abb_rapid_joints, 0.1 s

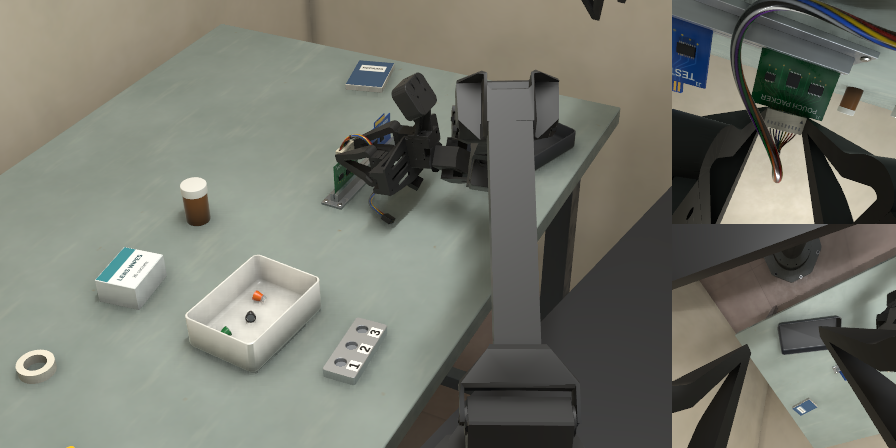R joints 50 8 81 2 91 51, 314 -159 249, -3 2 -100, 3 100 1, 66. L joints 54 52 79 -100 63 132, 550 94 69, 97 15 -18, -16 99 -3, 33. Camera -247 1042 827, 54 -61 -58, -77 -63 -5
T_ROB_R: MoveAbsJ [49.9,8.3,80.9,1.8,91.2,51.4], vmax, fine, tool0;
T_ROB_R: g_MoveTo 66.0;
T_ROB_L: MoveAbsJ [54.3,51.6,78.7,-99.7,62.9,132.0], vmax, fine, tool0;
T_ROB_L: g_MoveTo 33.4;

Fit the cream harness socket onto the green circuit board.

T_ROB_L: MoveAbsJ [54.3,51.6,78.7,-99.9,63.0,132.0], vmax, fine, tool0;
T_ROB_L: g_MoveTo 46.4;
